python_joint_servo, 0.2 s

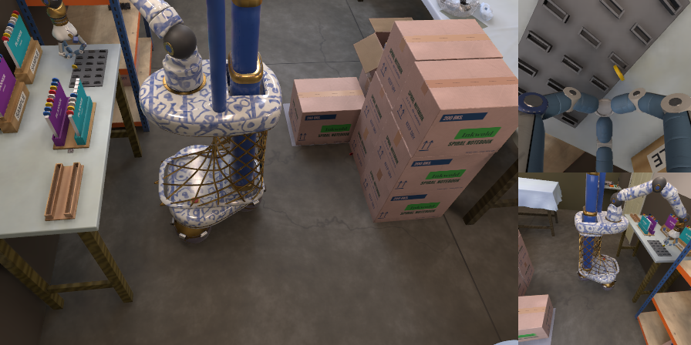R joints 45 53 21 80 -19 52 -28, 527 -286 820, 0 3 -100, 99 15 0, 17, tips 0 -16 132, 13 9 133, -16 9 132. Torso joints 514. Base. Camera -21 1178 1915, -12 -58 -80, -99 12 6
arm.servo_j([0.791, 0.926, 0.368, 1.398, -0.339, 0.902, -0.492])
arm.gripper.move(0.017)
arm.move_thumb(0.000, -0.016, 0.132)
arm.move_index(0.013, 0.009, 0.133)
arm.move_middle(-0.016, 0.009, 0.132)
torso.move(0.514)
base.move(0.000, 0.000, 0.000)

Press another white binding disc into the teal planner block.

arm.servo_j([0.815, 0.913, 0.408, 1.439, -0.343, 0.900, -0.581])
arm.gripper.move(0.003)
arm.move_thumb(0.000, -0.013, 0.130)
arm.move_index(0.009, 0.007, 0.131)
arm.move_middle(-0.013, 0.008, 0.130)
